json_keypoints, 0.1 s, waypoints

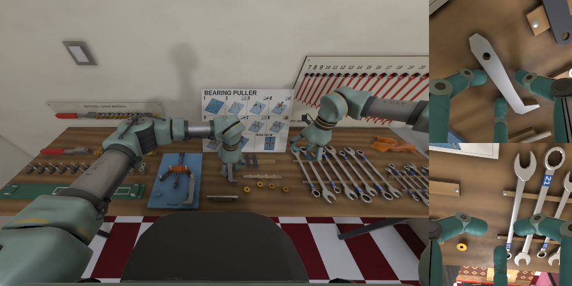R 506 -375 101, 0 0 -100, -40 -92 0, 35, tips 0 -26 133, 22 13 133, -22 13 133. L 483 -67 20, 0 -4 -100, -2 -100 4, 41, tips 0 29 147, 25 -15 146, -25 -14 146. Base. Head 0 46. Camera 122 -2 567, 69 0 -73, 0 -100 0
{"right": {"points": [505.2, -374.2, 220.6, 516.6, -349.1, 100.6, 494.7, -399.9, 100.7], "thumb": [0.0, -25.9, 132.7], "index": [22.0, 12.9, 132.7], "middle": [-22.2, 12.7, 132.7]}, "left": {"points": [483.1, -61.8, 139.7, 482.5, -97.5, 21.1, 483.7, -36.3, 18.5], "thumb": [0.0, 29.0, 146.7], "index": [24.6, -14.5, 146.3], "middle": [-24.6, -14.2, 146.4]}, "base": [0.0, 0.0, 0.000], "head": [0.002, 0.799]}

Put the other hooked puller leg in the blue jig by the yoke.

{"right": {"points": [506.2, -374.8, 220.8, 516.4, -349.6, 100.7, 494.9, -400.7, 100.9], "thumb": [0.0, -25.6, 132.8], "index": [22.6, 13.2, 132.7], "middle": [-22.1, 12.6, 132.8]}, "left": {"points": [482.2, -61.6, 132.0, 482.5, -98.2, 13.4, 482.9, -35.4, 10.7], "thumb": [0.0, 29.5, 146.8], "index": [24.7, -14.0, 146.7], "middle": [-25.4, -15.1, 147.0]}, "base": [-0.1, -0.2, -0.001], "head": [0.008, 0.800]}
